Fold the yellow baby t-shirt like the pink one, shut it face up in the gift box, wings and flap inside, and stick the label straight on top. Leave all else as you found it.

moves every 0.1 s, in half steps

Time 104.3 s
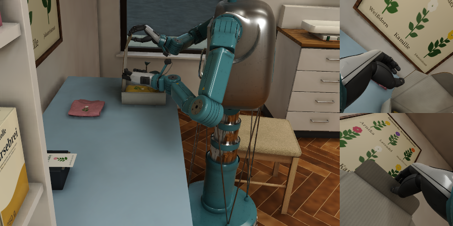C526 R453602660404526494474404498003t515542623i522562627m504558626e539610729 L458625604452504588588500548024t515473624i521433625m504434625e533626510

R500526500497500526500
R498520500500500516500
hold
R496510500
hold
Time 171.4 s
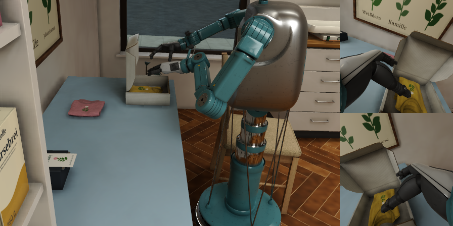C526 R489634689462550422410498543096t515491624i521602626m504603626e591589744 L489633631455550574586502551091t515505625i521400626m504397625e541633542

R503490524506486500500t500503501i500498501m501500500 L485486466494518500500t500500499i500499499m500503500
R503490526506484498500t500510502i500496501m500498500 L483484466494520500500t500499499i500501499m500505500
R503490528506482498500t500503500i500500499m500496500 L481484466494520500500t500501499
R503488528508482500500t500502499i500498499 L479484466492522500500t500497499i500499498m500505500
R503488528508482500500t500498499i500500499m500501500 L477482465492524500500i500502498m500505500
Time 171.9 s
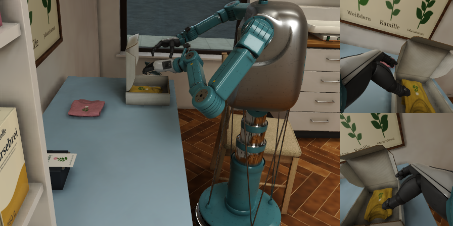C526 R490631696474555421404496529087t516497625i521598626m504599626e588577746 L484629622470555578594505533082t515501624i521404627m504403625e536624526

R503488528508482500500t500505501i500497501m500498500 L473482465492524498500t500496500i500504498m500505500
R503488530508480498500t499502500i500498500 L467482465492526498500t500496500i500501499m500505500
R505488530508480498500t500504500i500496500m500496500 L461482465492528500500t500494500i500504500m500505500e479426446
R505488530508480498500i500498499m500496500 L457480467490528500500i500505500m500505500
R505488530508480500500t500503500i500497500m500496500 L455482471490528500500t500495500m500505500
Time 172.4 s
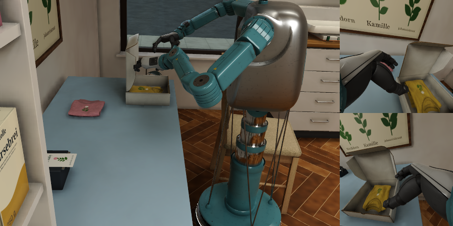C526 R492628704488561421401495511079t515501625i521594626m504596626e585570745 L475624614489562578599506509069t515495624i521411625m504411625e531606512

R503488532508480500500t500503500i500497500m500496500 L453484477492528498500t500495500i500505500m500505500
R503488532508480500500t500503500i500496500m500495500 L452486483492528498500t500495500i500505500m500505500
R503488530508480498500t500503500m500495500 L450488491492526500500t500496500i500505500m500505500
R503486528508480498500t500503500i500496500m500495500 L450490497490526500500t500495500m500502500
R503488528506480500500t500503500i500496500m500496500 L448492501490528500500t501486499i500508499m500504499
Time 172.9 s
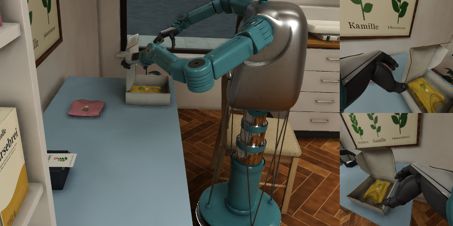C526 R494625712503566425400496493069t515505625i521588626m504589626e581567744 L463621611508568573599505484055t515488624i521417625m504417625e524593510

R503490528506480500500t500503500i500496500m500495500 L448492503492528500500t500497500i501504500m500504500
R503490528508482500500t500503500i500497500 L454494505492526500500t500496500i500504500
R503488526508482500500t500503500i500496500m500496500 L464494507492526500500t499504501i500500501
R503490526506482500500t500503500 L476496509492522500500
R503490524506482498500t500503500i500496500m500497500 L484496512494518500500t500502500
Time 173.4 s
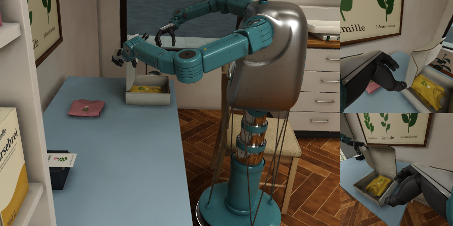C526 R495623720515570431403497476059t515509625i521583626m504583626e575567741 L453620612524572565593503462049t515485625i521421626m504421625e516589519

R503490522506484498500t500503500i500498500 L490500518496514500500
R504490520506486500500t500503500i500497500m500497500 L491498522496510500500
R504492520506486500500t500503500 L493498524496508500500
R504492518506488500500t500504499i500496499m500498499 L495498524496508500500e485492526
R502494516504490500500t500512499i500491499m500495499 L495500524498508500500e487494524
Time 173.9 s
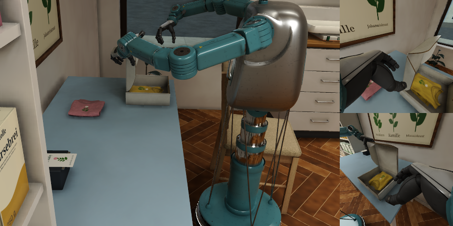C526 R497620725523574437407499464050t516514624i521578625m504580625e569568737 L452620618530574560589501454049t515485624i521421626m504421625e512588527

R502494512504490500500t500502500i500499500m500499500 L498500520498506500500
R502496508 L500502512
hold
Ri500502500
hold
hold
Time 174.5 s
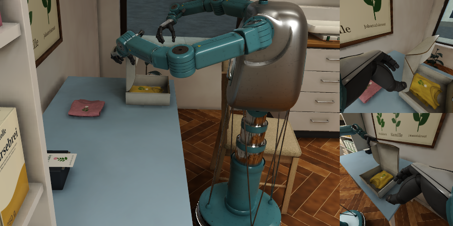C526 R497620727525575439408499461049t515515625i521578625m504579625e566569736 L452620620531575558588501452049t515485624i521421626m504421625e510588530

L500500502
L504500504500502500500 B502500502
L508500508 B504500504
R498502500 L512502512500502500500 B506501506
L516502514500504500500 B507501508
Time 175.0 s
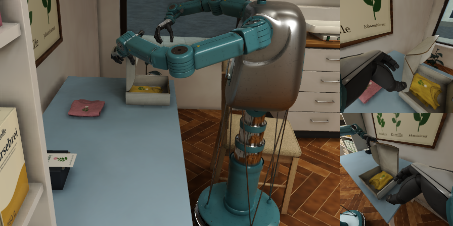C526 R493620726526575439409499459049t515515625i521578625m504579625e563569735 L452620620531575558588501452049t515485624i521421626m504421625e509588529

L520500516 B509501510
L524500521500506500500 B511500511
L525500525500506500500 B512501512
L529500527500506500500 B513501514
L531500527500506500500 B514501515
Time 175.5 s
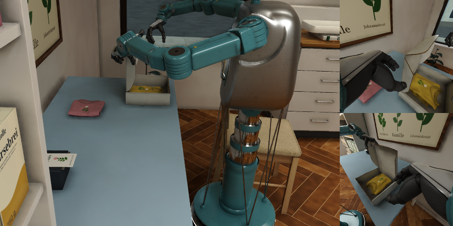C526 R482620721529575440411499455049t515515625i521578625m504579625e552569734 L452620620531575558588501452049t515485624i521421626m504421625e507589527

L531500529500506500500 B515501516
L533500533500508498500 B516501516
L535500531500508498500 B516501517
L535500531500508500500 B516502517
L535500531500506500500 B515502516
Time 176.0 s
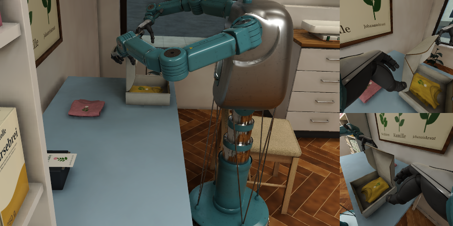C526 R467620715533575442414499449049t515515625i521578625m504579625e536569732 L452620620532575558588501452049t515485624i521421626m504421625e504589524

L533500529502506500500e496496504 B515501516
L531500529500506500500 B515501515
L529500527500506500500 B514501514
L527500525500506500500 B512501513
L526500521500506500500 B511501512
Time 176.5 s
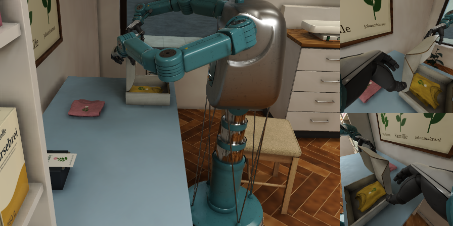C526 R454620708536575444417499445049t515515625i521578625m504579625e521569729 L452620620531575558588501452049t515485624i521421626m504421625e500589520

L522498521 B510501510
L516500516500504500500 B508501508
L514500512 B506500507
L512498508 B504500505
L506498506 B502500503
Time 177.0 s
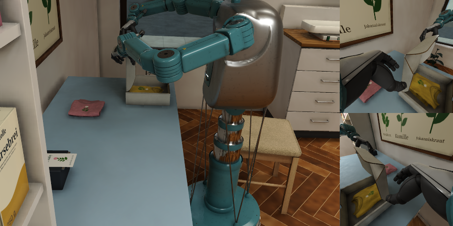C526 R448620705538575445418499443049t515515625i521578625m504579625e514569727 L452620620531575559588501452049t515485624i521421626m504421625e499589519

L502500502500502500500
hold
hold
hold
hold
R498500490 L498500504
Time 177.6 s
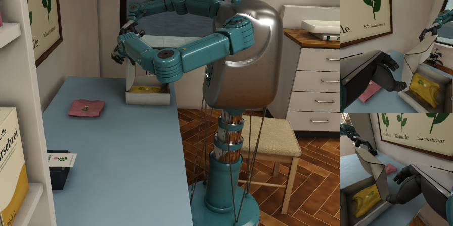C526 R448620705538575445418499443049t515515625i521578625m504579625e513569727 L452620620532575558587501452049t515485624i521421626m504421625e499589519

R498500480 L496500510
R499500474 L496500512
R499500474 L496502510
R497500476 L496500510
R497500476 L496500512
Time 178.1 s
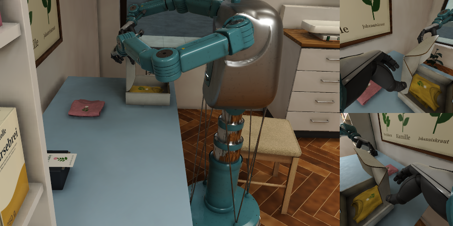C526 R447620699538575445418499443049t515515625i521578625m504579625e514567728 L451620622532575558587501451049t515485624i521421626m504421625e497589522

R497500474 L496500512
R499500476 L496502510
R502500480 L500500510
R506500486 L506500512
R508500488 L508500512
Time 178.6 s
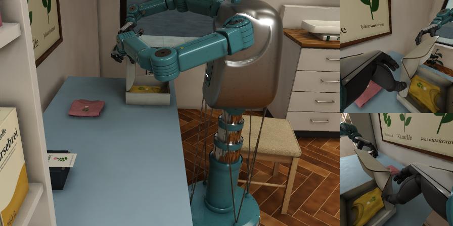C526 R447620693538575445418499442049t515515625i521578625m504579625e515565729 L451620625532575558587501452049t515485624i521421626m504421625e496590524

R508500490 L506500512
R506500488 L504500512
R506500486 L506500514
R506500486 L506500516
R504500486 L504500516
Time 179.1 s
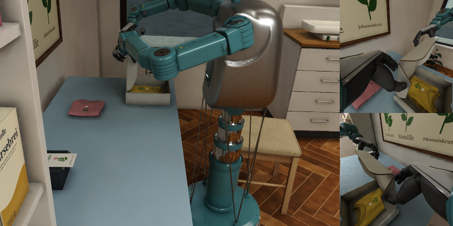C526 R449620690537575445418499443050t515514625i521578625m504579625e517564730 L453620629532575558587501451049t515485624i521421626m504421625e495590526

R502500486 L502500514
R502500486 L500500512
R502500488t501502499 L500500512
R502500490 L500500510
R504500494 L502500508500498502500
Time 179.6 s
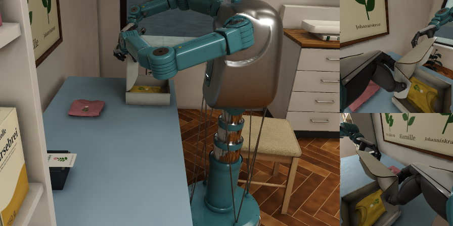C526 R450620687538575445418499442050t514514624i521578625m504579625e517563731 L453620632532575558587501451050t514486624i521421626m504421625e494590528

R506500496500500504500t502503500 L506502506500498504500t502498500
R512502498498500508500 L512502504500500508500
R516502498498500510500 L518504502500500510500
R520504500500500512500 L520506502500500512500t502498501
R522504501500500514500 L522506503500500514500t502497501
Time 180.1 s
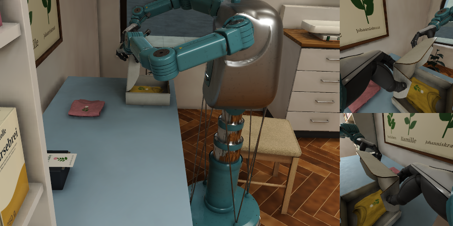C526 R453621686532577445419493442049t514514624i521579625m504579625e522563735 L456620633526577558587507452049t515486624i521421626m504421625e495591527

R522504501500500514500t502503501 L522506503500500514500e506504488
R522504501498500514500 L522506503500500514500t501498500
R522506501498500514500 L522506503498500514500
R522508503498500514500t502502500 L522506503498500514500
R522508503500500514500t502501500 L522506503500500514500
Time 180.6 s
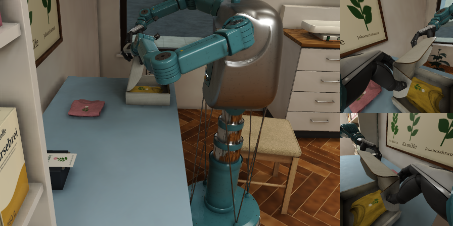C526 R458622687522580444420482442048t515516625i521579625m504579625e530564741 L461622633516580557586518451048t515484625i521421626m504421625e497593524

R520508500500500514500 L522508501500500514500
R520506498500500514500t501500500 L520508500500498514500t501500499
R518506500498502512500 L518506502500498512500
R516506500498502510500t501499500 L514506502500500510500
R512506500500500508500 L512506502500500508500
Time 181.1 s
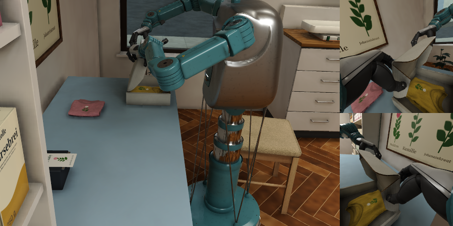C526 R462623687512582444423473443048t516516625i521579625m504579625e538566745 L466623633506582557583527452048t515484624i521421626m504421625e500598523

hold
R502502500 Lt501500501
hold
Lt501501501
hold
R502502500498500502500t500499500 L502502502500500502500
R506504500498500504500 L506504502500500506500t501500500
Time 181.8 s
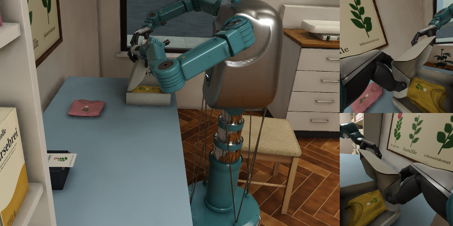C526 R463624687511582444424471442049t516515625i521579625m504579625e539567745 L466624633504582557583529452049t515486625i521421626m504421625e501599523

R512506500500500508500 L512506502500500508500
R516506500500500512500 L516508502500500510500
R518508500500500512500 L518510502498500512500
R518510500498502514500 L520510502498500514500t501499500
R520512500498502514500t501501499 L520512502500500514500i501500499
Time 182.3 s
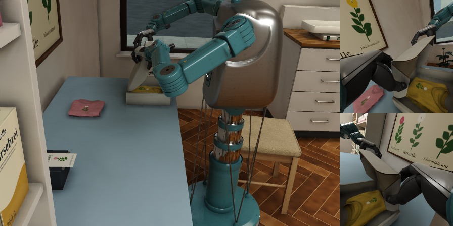C526 R467626687503582443427463443050t515514624i521579625m504579625e545569748 L470626633497583556579537451049t515486625i521421626m504421625e503604522

R520512500500500514500 L520512502500500514500e514520498
R520512500500500514500 L520514502500500514500e514520500
R518512500498500514500t501501500 L520514502500500514500
R518514500498500514500 L518514502500500514500t501499499i500501500
R518514500498500514500 L518514502500500514500
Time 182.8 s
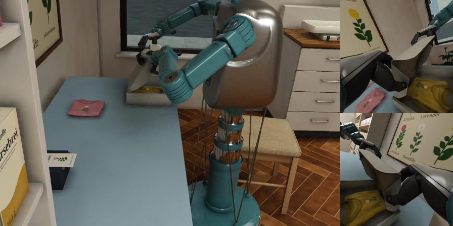C526 R472629687492582443432454443050t515514624i521579625m504579625e551572749 L475629634486581556574546451050t515485624i522421625m504421625e507610522

R518514500500500514500t501502501 L518514502498500516500
R518516500500500514500 L518514502498500516500
R516514500500500514500 L516514502500500514500
R514514500498500514500 L516516502500500512500t501498501i499502501
R512514500498500512500 L514514502500500512500
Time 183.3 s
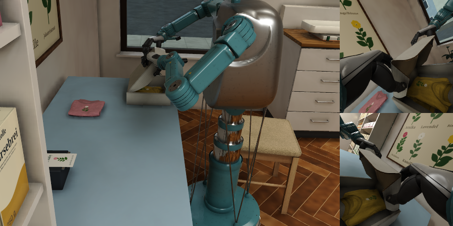C526 R476632688482580442439445444049t515515625i521579625m504579625e556574750 L479632634475579556567555451050t515486624i521421625m504421625e513616522

R512512500500500510500 L512512502500500510500
R508510500500500508500 L508510500500500508500
R506508500500500506500t501501500 L506508500
L504506502500500502500
Lt501498500
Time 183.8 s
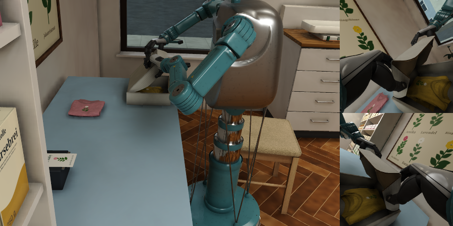C526 R478634688477578442442441444049t515515625i521579625m504579625e558575750 L481634634471578556564559451049t515485625i521421626m504421625e516619522

hold
Li501501499
hold
R500502498498500502500 L500502500
R504504498498500504500 L502504500500500504500
R506508500500500506500 L506508500500500508500i500502500
R510512500500500510500 L508512502498500510500
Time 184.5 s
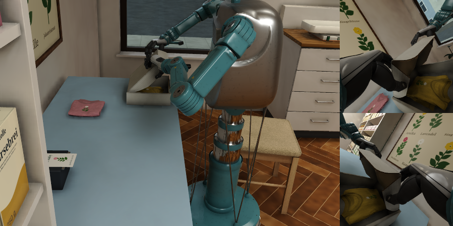C526 R478635688475577442444439444049t515515625i521579625m504579625e558576751 L481635634468577555562561450049t515485625i521421625m504421625e517620522

R512514500498500512500 L512516502498500512500
R512516500498500512500 L512516502500498514500t501498499e520516502
R512518500500500514500 L512518500500498514500e522518501
R514518498500500514500 L512518500500500514500
R514520500500500514500 L514520502500500514500
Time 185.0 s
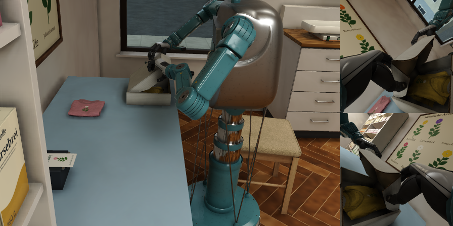C526 R481639688466574441451433444049t515515625i521579625m504579625e559577751 L484639634459573554555567450049t515485624i521421625m504421625e523625523

R512518500498500514500 L512520502500500514500
R510520500498500514500t501501499 L512520502498500514500t501498500
R510520500500500514500 L512520502498500514500
R510520500500500514500 L510520502500500514500t501498501
R510520500498500514500 L510520502500500514500i500502501
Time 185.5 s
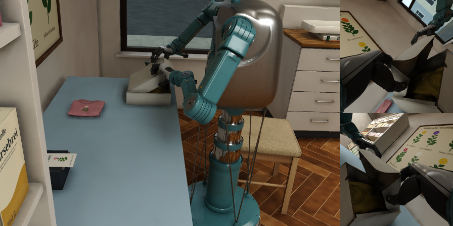C526 R484644688457568441461427444049t515515624i521579625m504579625e558580750 L487644634450568554545574450049t515485624i521421625m504421625e530630523

R510520500498500514500t501502500 L510520502500500514500
R508518500500500512500 L508518502500500512500
R506514500500500510500t501502501 L506516500500500510500t501498500i500502500
R504512498500500508500 L504514500498500508500
R504510498500500506500 L504512502498500506500
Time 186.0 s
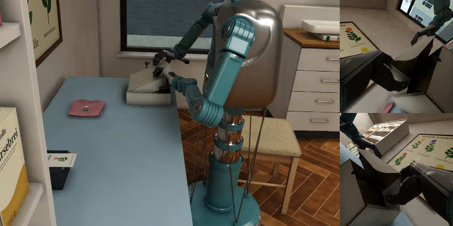C526 R486648688450563440469423445050t515514624i521579625m504579625e557583749 L489648634443563554537578449049t515485625i521421626m504421625e536633524

R502508500500500504500 L502508502500500504500i500502499
R502504500500500504500 L500506500
L500504500500500502500
hold
hold
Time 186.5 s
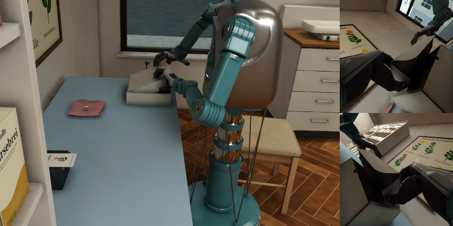C526 R486649688448561440471422445049t515515625i521579625m504579625e556584749 L489649634442561553535578449049t515485625i521421625m504421625e538634524

R498498504i500501500 Lt501499499
R500496508498502498500t501500500i500502500m500502500 L500500498
R500492512498502496500 L500500496
R502490514t501499500i500502500m500502500 L500500494
R502488514500500498500
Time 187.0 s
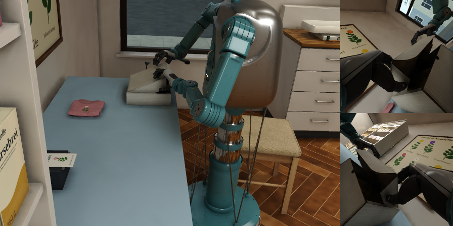C526 R486647690449562440469422446051t516514625i521581625m504581625e558583749 L489649634442561553535578449049t515485624i521421625m504421625e538633524

R502488514500500496500t500497500i500502500m500502500
R504486512500502494500i500501500 Li500503500
R508486512500504490500 Lt502498501
R512482510498504484500
R518480510498504480500
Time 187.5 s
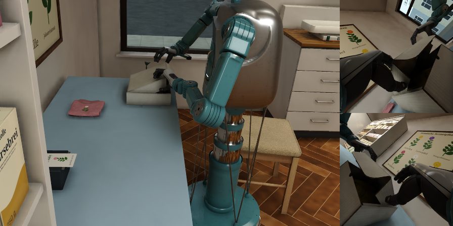C526 R488644694453566441462425447056t516512625i521582625m504582625e562579751 L489649633442561553535578449049t515485624i521421625m504421625e538633523

R524478511499506478500
R528478509497508476500
R528478505497508476500 Lt501499500
R528482499497506474500
R528484489499506470500
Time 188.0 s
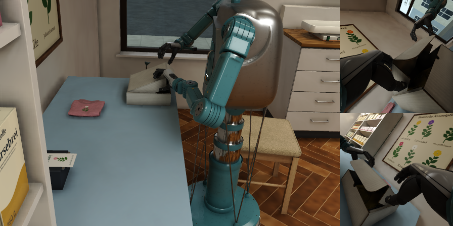C526 R495639695464573442443434452056t516511625i521582625m504582625e573572751 L489649633442561553535578449049t515485625i521421625m504421625e538633523

R529486479499508468500
R525488471497510468500 Li500503500
R519492464497510470500
R509496460497506472500
R501500454497504476500 Lt500499499i499504500
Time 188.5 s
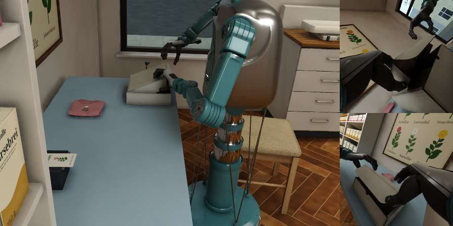C526 R501636687481580442423452458056t516511625i521582625m504582625e578568751 L489649633442561553535578449049t515485625i521421626m504421625e538633523

R497506450498506480500
R497508448498506482500
R497508450498504482500
R495508456498504482500 Li500503499
R495508462498504488500
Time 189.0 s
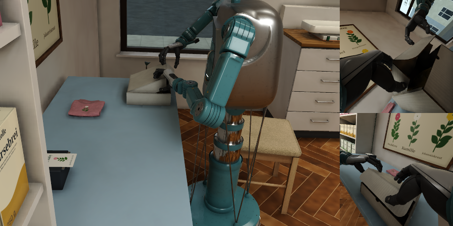C526 R501638674493581442414465462056t516511625i521582625m504582625e571572752 L489649634442561553535578449049t515485624i520422626m504421625e538633523

R495508468498502494500
R495508472500500496500 Lt501499501i501503500
R495508474
R495508478500500498500
R494508480500502496500 Lt501498500i500502500
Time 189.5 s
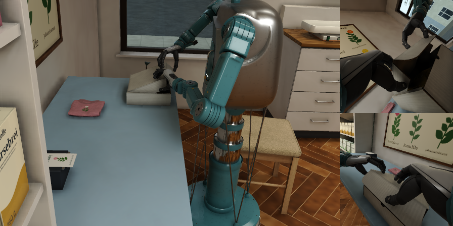C526 R500640667496581441412469463056t516511625i521582625m504582625e565577751 L489649633442561553535578449049t515486625i521422625m504421625e538633523

R496508484
R496508488
R498506494 Lt501498500
hold
hold
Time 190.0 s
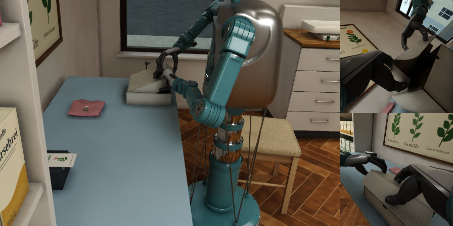C526 R499642664496581441412470464056t516511625i521582625m504583625e563579751 L489649633442561553535578449049t515486625i521422625m504421625e538633523

hold
Le512504502
Le540516509
Lt501497500i500501500e562526517
Le569528524
